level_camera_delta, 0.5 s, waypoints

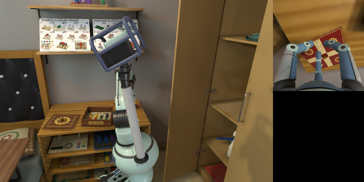R -51 775 1666, -2 100 -2, -89 -1 46, 32, tips 0 -23 146, 21 12 146, -21 12 146. Base. Camera 858, 0 36 93, 100 -1 0

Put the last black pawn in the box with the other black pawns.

R559528549503512498500t500501500i500499500m500500500 B500500500
